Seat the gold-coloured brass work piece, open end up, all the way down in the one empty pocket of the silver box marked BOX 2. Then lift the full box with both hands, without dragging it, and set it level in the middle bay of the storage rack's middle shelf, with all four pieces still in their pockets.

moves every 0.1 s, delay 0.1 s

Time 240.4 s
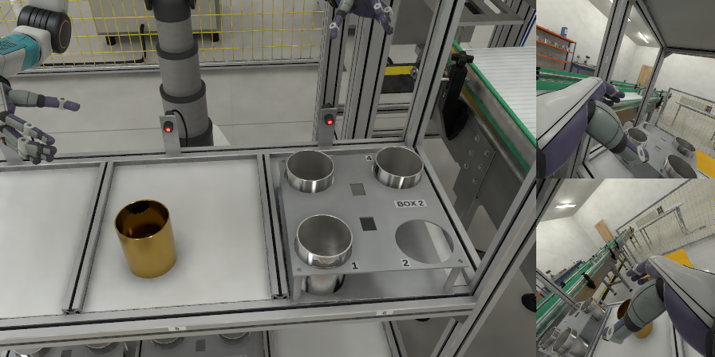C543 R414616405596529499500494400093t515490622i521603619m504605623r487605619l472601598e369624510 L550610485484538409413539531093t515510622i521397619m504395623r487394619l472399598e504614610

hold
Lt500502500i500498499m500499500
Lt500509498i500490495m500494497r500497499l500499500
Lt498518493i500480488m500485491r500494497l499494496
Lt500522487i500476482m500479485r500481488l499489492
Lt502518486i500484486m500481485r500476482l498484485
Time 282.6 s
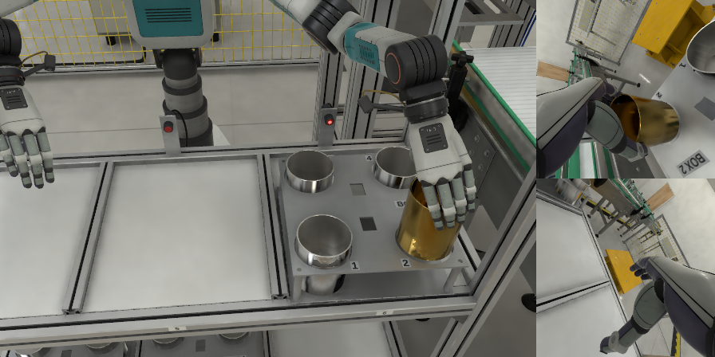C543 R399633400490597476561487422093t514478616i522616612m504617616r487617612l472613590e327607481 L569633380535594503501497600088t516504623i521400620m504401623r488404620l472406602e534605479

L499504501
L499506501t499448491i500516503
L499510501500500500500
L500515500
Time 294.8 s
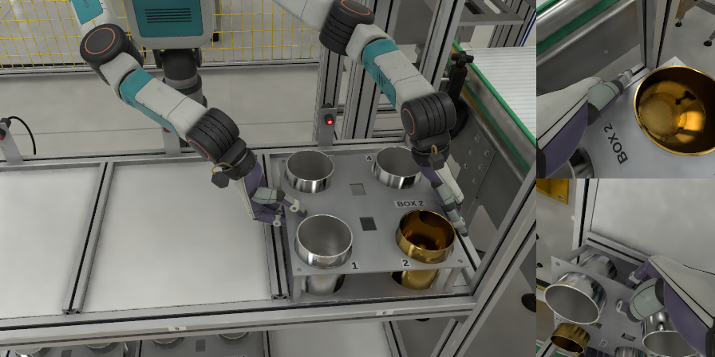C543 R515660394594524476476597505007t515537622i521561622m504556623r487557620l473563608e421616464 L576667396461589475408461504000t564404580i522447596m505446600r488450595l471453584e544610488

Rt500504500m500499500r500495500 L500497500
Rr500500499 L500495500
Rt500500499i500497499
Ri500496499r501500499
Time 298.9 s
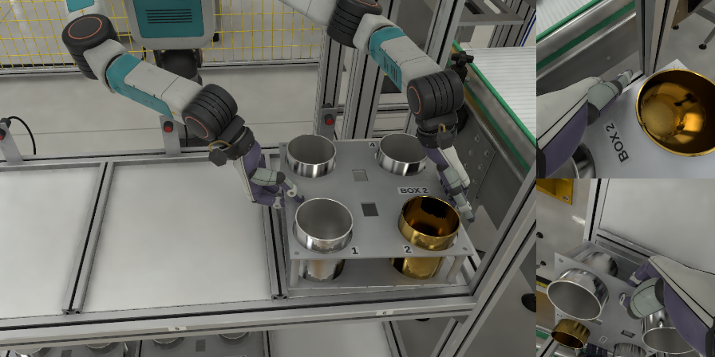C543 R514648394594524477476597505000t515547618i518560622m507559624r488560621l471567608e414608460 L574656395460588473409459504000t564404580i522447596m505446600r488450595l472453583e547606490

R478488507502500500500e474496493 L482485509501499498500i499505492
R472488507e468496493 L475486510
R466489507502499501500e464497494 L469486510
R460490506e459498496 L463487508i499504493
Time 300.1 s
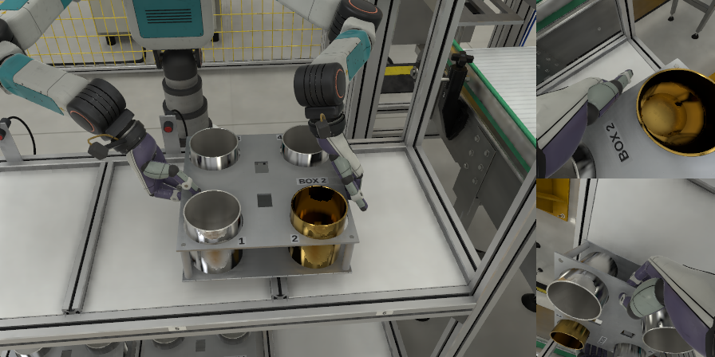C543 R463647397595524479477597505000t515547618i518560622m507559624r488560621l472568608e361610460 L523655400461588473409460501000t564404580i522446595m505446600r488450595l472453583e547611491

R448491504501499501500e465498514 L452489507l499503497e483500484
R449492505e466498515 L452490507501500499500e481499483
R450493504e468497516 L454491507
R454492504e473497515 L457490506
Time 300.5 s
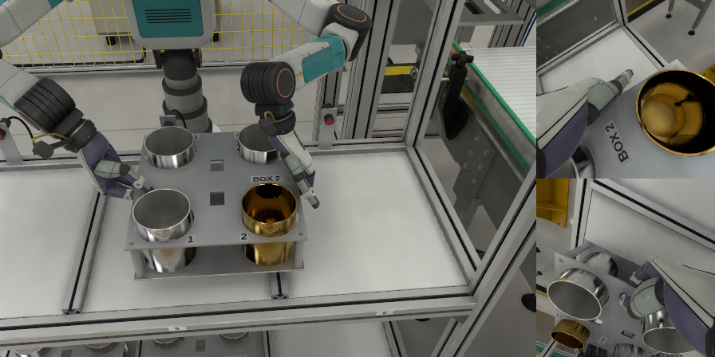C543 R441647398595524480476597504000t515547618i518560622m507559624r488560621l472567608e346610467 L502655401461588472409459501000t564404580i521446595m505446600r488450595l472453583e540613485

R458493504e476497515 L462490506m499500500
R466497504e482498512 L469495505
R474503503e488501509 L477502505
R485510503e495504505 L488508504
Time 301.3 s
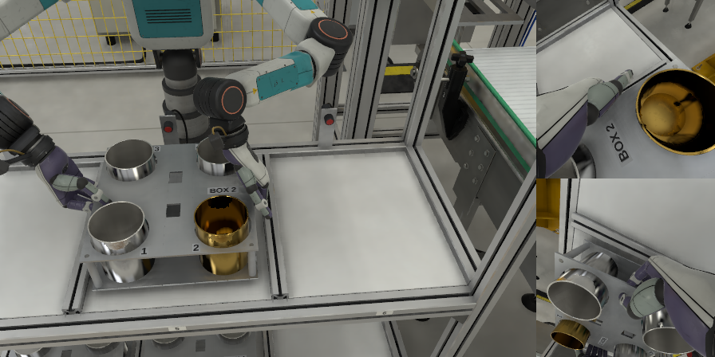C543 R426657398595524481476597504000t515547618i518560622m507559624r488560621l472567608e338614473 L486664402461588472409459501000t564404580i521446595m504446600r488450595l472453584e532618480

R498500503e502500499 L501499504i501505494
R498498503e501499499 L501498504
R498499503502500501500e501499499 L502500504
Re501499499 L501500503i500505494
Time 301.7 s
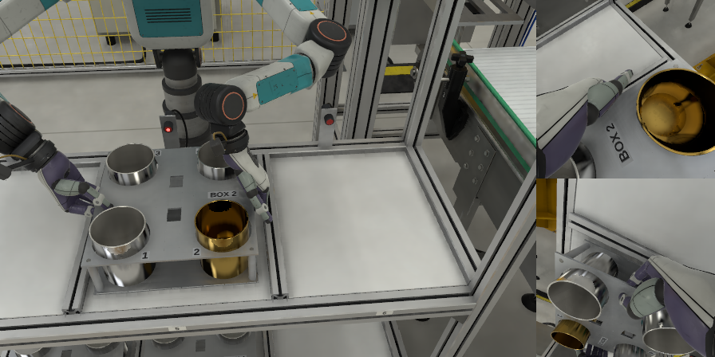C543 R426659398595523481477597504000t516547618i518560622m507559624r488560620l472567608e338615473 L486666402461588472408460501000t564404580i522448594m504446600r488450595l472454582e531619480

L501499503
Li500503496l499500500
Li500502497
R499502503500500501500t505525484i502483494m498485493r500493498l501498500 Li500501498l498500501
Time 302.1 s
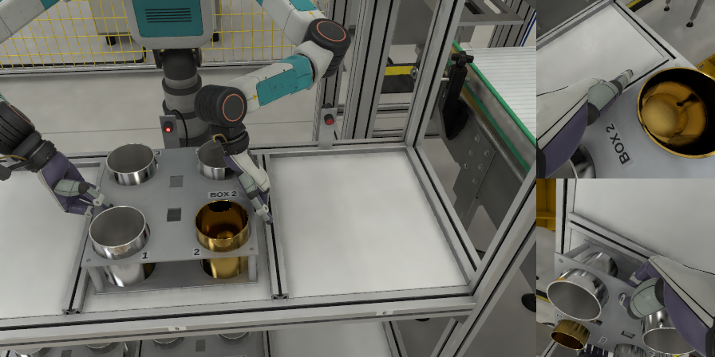C543 R426659398595524481477597504000t516547618i518559622m507558624r488560620l472567608e338615473 L486667402462588473408460500000t564404580i522449593m504446600r488450595l471454582e531619480

Rt501509496i501494499m499495499r500498499l500499500 L500499502l499499501
Rt500500499i500501500m500501500r500501500l500501500 L500500502i500500499l500499501
R500502502502500501500t500500499l500502500 Ll501499501
R500501502t500501499i499500499m501501499r500502500l500502500 Li500500501
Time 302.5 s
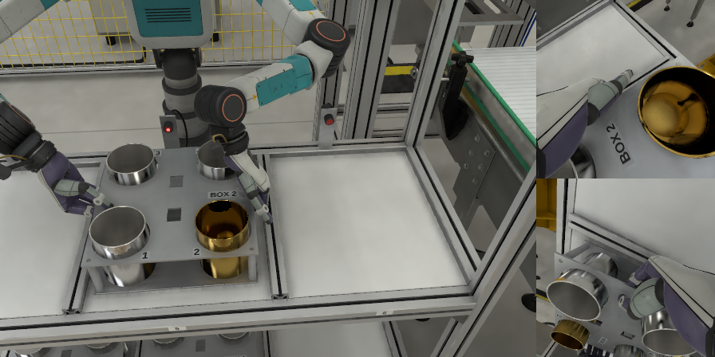C543 R426659398595523480477597504002t516543619i518561622m507559625r488560620l472567608e338616473 L486667402462588473408460500000t564404580i522449593m504446600r488450595l471453583e531619480

Rt500501499i499501499m501501499l500502500 L500499501500499500500i500499501
Rt500499500i499503500m501503500r500504500l500504500 Li501496504m500497502r500497503l500498503
Rt499491501i500509501m500508500r500507500l500507500 L503499501i502488509m499490507r499490507l499492506
Rt499483502i501513501m499509499r500509499l500509499 L507499501i501480512m499483511r499484510l498485509
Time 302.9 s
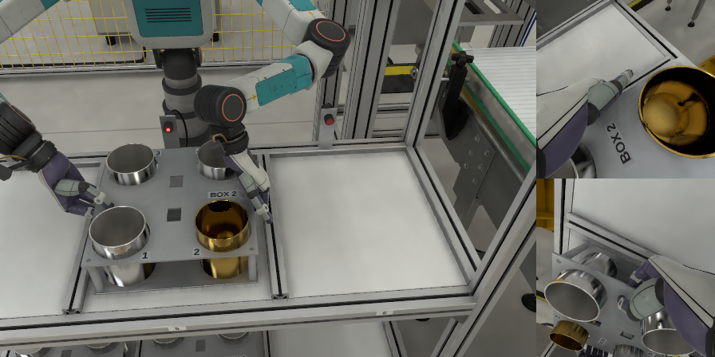C543 R425659399595524481476597505008t516540619i518563622m507563624r487564620l472572608e338616473 L487667403462588473408460500000t564404580i522444597m504442603r488446599l471450586e531619480

R497499500t499479502i501515501m499509499r500509499l500509499 L512499501i501471512m500471512r499473512l496476510
R492498500500500501500t500487501i501511500m498506499 L516498502i500479507m501478508r499480508l497483506
R485498499500500502500t500495501i501505501l500502500 L520494502i500484503m502481504r499484504l498489503
R481496499499500503500i501501500l500499500 L520487502m501489502r499489501l499494501
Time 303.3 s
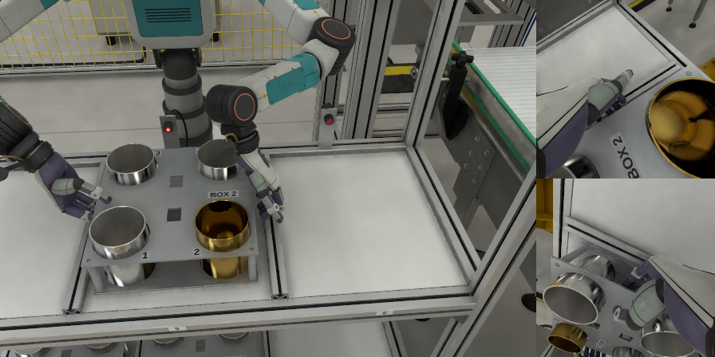C543 R422659398595526481475597505038t515522621i520578623m505573623r487573619l472580607e337615474 L493666403462588473408460500000t564404580i523416609m504414615r487420610l468428596e535619483

R476493499499500504500i501498500m499500500l500498500e490489505 L514476501
R473488499500500504500t500496500i501503500m499504500r500504500l500502500 L506467501m500497500
R474481498500500504500t500493500i501506500m499507500r500507500l500506499 L504466501r500499500
R479476498500500503500i500505500l500504499 L503470501
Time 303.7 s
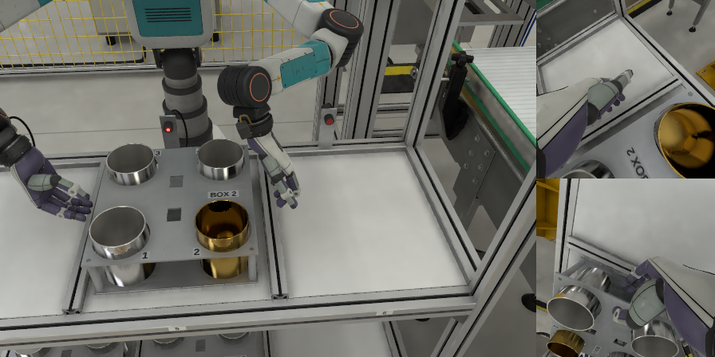C543 R411655397593531480469595504044t515519622i521580623m504576623r487577619l472581606e332610476 L498654404462588473408460500000t564404580i523412609m505407616r486413611l467424596e538614484

R484476499500500502500i500501500m500504500 L503475500
R487480500i500499500l500499500 L502480500
R491486500500500501500i500498500 L501485500
R494491500l500498501 L500490500
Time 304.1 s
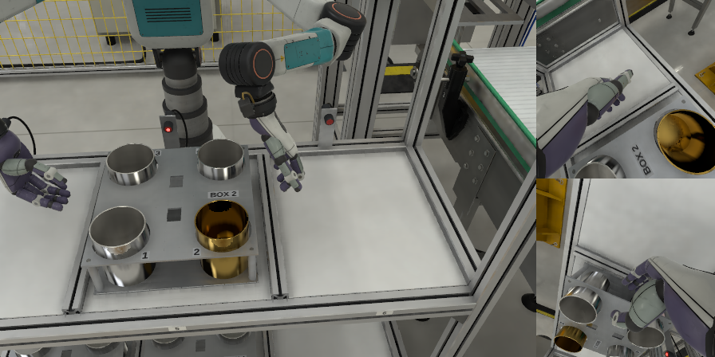C543 R405647397592533480467594504050t515515622i521581623m504580623r487580619l472582606e330607478 L499646404462588473408460500000t564404580i523412609m505407616r486413611l467424596e538610483

R497495500 L500495500
Rl500499500
Rl500501500
hold
hold
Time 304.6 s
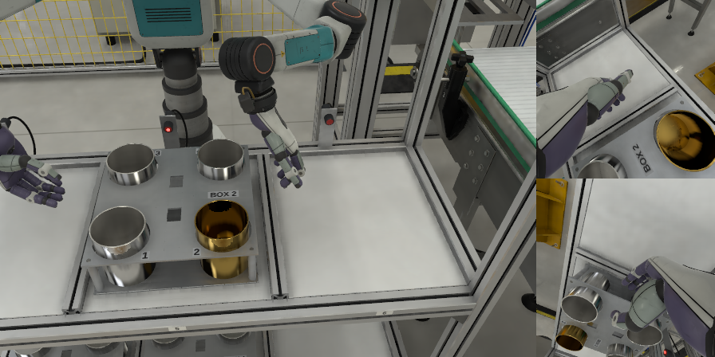C543 R404646397592533480467594504050t515515622i521580623m504580623r487580619l472582606e330606478 L499645403462588473408460500000t564404580i523412609m505407616r486413611l467424596e538610483

hold
R501500500
R502501499 L500499501
R502502498
R501502499
hold
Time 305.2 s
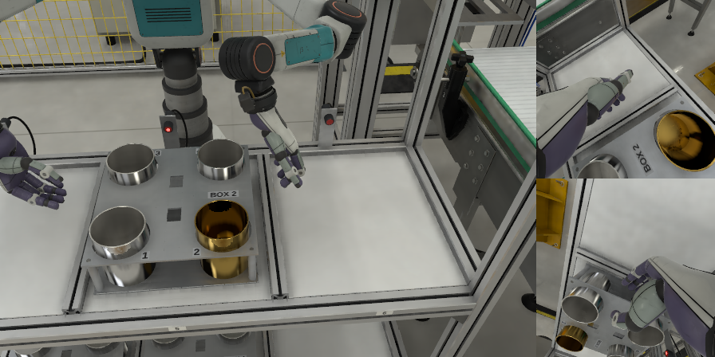C543 R405646396592533480467594504050t515515622i521580623m504580623r487580619l472582606e331607477 L499645404462588473408460500000t564404580i523412609m505407616r486413611l467424596e538610483

hold
hold
hold
hold
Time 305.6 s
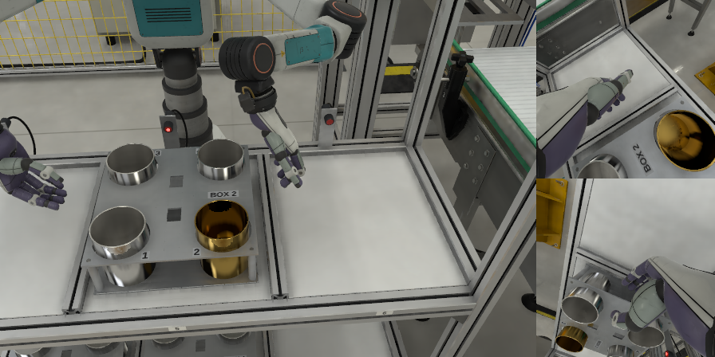C543 R405647396592533480467594504050t515515622i521580623m504580623r487580619l472582606e331607477 L499645404462588473408460500000t564404580i523412609m505407616r486413611l467424596e538610483

hold
hold
hold
hold
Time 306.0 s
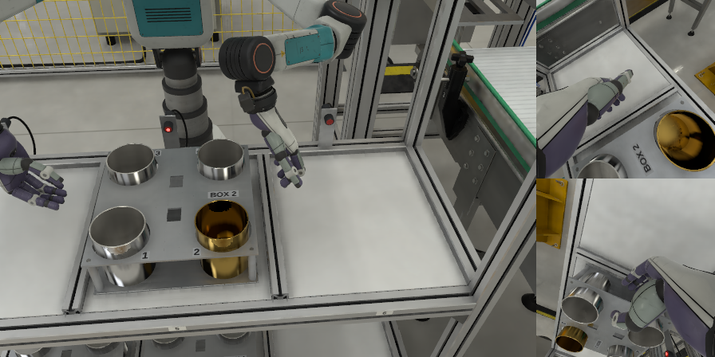C543 R405647396592533480467594504050t515515622i521580623m504580623r487580619l472582606e331607477 L499645404462588473408460500000t564404580i523412609m505407616r486413611l467424596e538610483

done
